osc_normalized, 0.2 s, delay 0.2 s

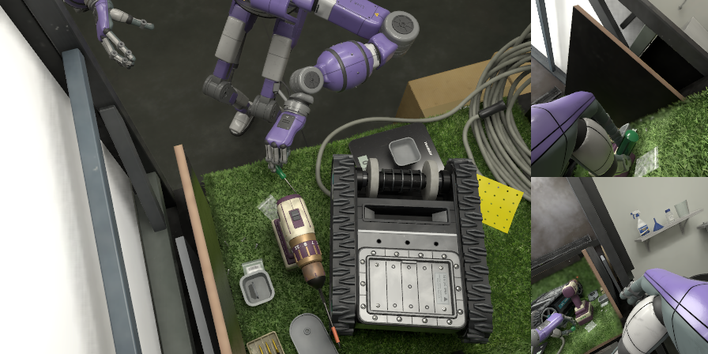R 429 -48 246, -11 88 -46, 97 19 13, 96, tips 15 -12 123, 21 106 124, 4 106 125, -13 107 122. L 518 371 88, 54 20 -82, -84 12 -53, 5, tips 14 -32 124, 16 -59 125, 7 -45 64, -10 -43 57. Camera 979 644 1242, -33 -22 -92, -46 89 -5

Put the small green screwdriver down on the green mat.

[0.000, 0.000, 0.000, 0.000, 0.000, 0.000, -1.00, 0.000, 0.000, 0.000, 0.000, 0.000, 0.000, 0.000, 0.000, 0.000, 0.000, 0.000, 0.000, 0.176, -0.096, -0.073, 0.163, 0.104, -0.110, 1.00, 0.000, 0.000, 0.000, 0.000, 0.000, 0.000, 0.000, 0.000, -0.007, 0.000, 0.000, 0.000]
